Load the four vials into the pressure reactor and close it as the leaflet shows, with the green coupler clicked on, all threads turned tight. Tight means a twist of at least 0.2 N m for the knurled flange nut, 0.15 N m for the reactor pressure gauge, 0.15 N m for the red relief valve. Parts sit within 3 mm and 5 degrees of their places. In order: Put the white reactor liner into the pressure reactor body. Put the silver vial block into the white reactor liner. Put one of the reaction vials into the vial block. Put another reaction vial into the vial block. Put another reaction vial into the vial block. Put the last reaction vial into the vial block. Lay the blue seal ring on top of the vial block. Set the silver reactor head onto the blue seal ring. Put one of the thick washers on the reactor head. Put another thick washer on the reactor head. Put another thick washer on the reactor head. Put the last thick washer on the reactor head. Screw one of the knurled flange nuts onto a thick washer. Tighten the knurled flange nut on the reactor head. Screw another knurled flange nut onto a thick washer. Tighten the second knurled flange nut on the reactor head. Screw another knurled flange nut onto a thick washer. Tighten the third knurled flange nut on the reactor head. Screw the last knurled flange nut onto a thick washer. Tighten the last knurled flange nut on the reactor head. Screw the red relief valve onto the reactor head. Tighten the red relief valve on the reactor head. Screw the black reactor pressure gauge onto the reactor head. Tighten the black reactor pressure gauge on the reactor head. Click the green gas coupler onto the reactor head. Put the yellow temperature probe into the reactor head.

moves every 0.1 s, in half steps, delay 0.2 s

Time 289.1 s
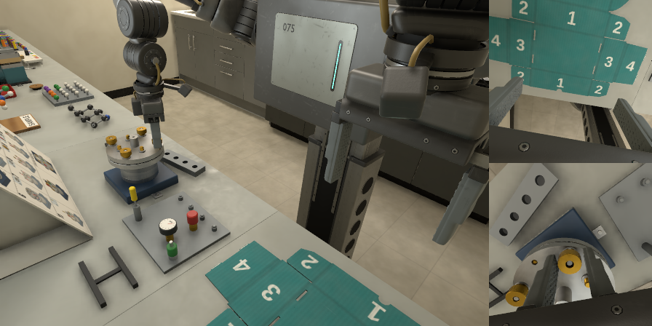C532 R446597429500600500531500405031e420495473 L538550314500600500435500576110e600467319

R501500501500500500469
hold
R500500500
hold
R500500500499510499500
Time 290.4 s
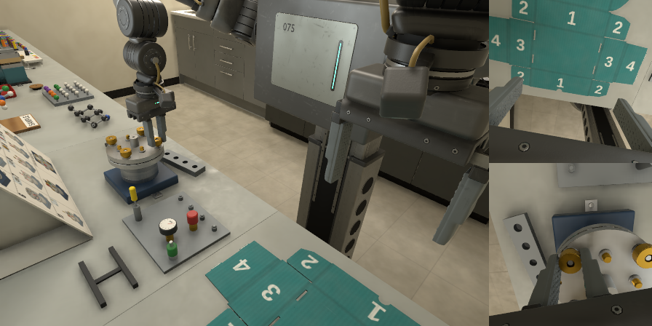C532 R446597429500600500422500437024e420495474 L538550314500600500435500576110e600467319

R500500500500630500500e501500499
R500500500500630500500
R500500500500630500500e503498497
R500500500500630500500
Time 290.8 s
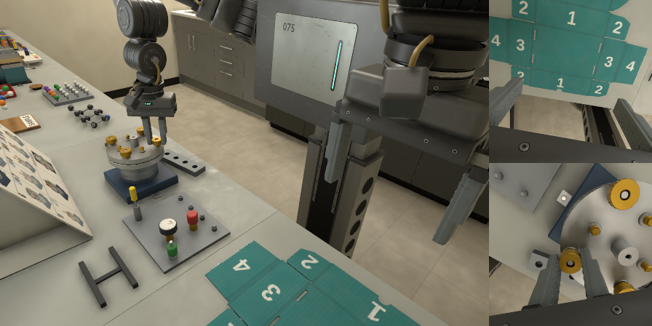C532 R446597429500600500402500521024e420495474 L538551314500600500435500576110e600467319

R500500500500632500500e501498499
R500500500500630500500
R500500500500630500500e501498499
R500500500500628500500
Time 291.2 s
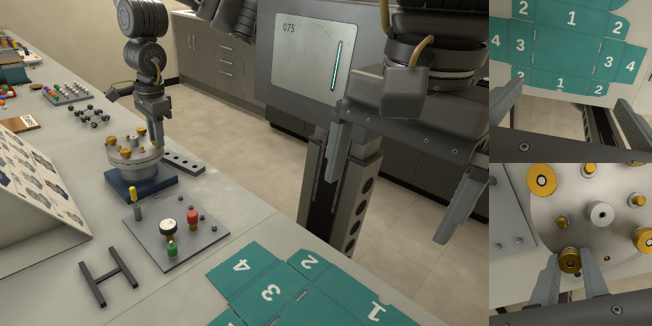C532 R446597429500600500447500585024e420495474 L538550314500600500435500576110e600467319

R501500499500632500500e500496500
R500500500500630500500
R500500500500630500500e500498500
R500500500500630500500
